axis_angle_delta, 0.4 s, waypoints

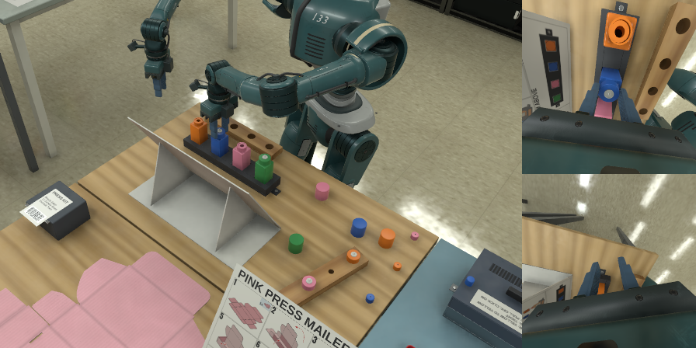R 478 -253 997, 0 2 -100, -64 -77 -1, 33. L 382 -24 962, 1 1 -100, -95 -32 -1, 34. Base. Camera 934 1147 2050, -37 -61 -70, -88 48 4

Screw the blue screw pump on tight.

right position: 0.0 0.0 0.0
left position: 0.0 0.0 0.0; rotation: -0.07 -0.01 -1.00 0.6; gripper: 4.5
base: 0.0 0.0 0.0
